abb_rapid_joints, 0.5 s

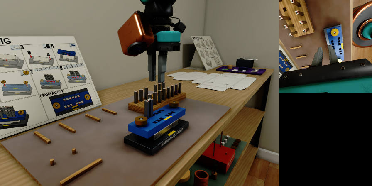R joints 18 -6 101 0 84 -106, 572 -165 152, 0 0 -100, -100 3 0, 19. Camera 287 272 258, 60 -75 -28, -79 -62 -1
MoveAbsJ [18.0,-5.8,101.4,0.3,84.3,-106.3], vmax, fine, tool0;
g_MoveTo 18.6;

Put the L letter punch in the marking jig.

MoveAbsJ [27.7,4.0,91.5,0.0,84.4,-116.0], vmax, fine, tool0;
